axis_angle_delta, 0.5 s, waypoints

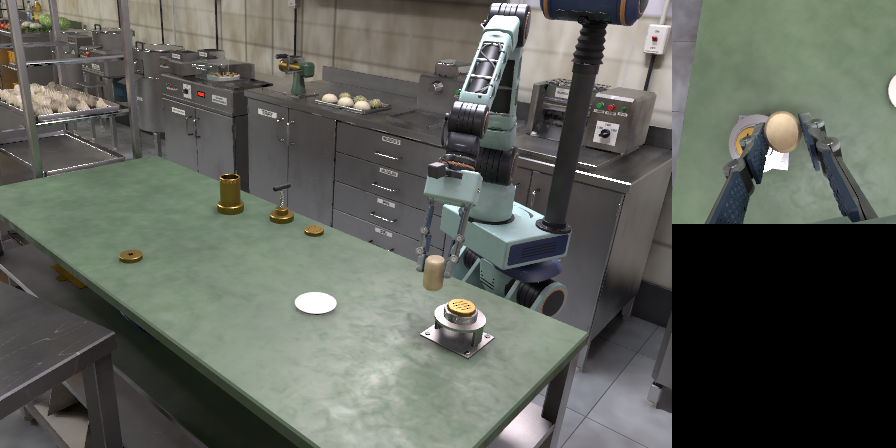R 443 334 147, 33 26 -90, 64 -77 1, 39. Base. Camera 1075 1136 644, -42 -82 -39, -90 44 4

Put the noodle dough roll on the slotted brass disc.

position: -4.1 4.3 -0.2; rotation: 0.01 0.04 1.00 5.9; gripper: 3.8
base: 0.0 0.0 0.0
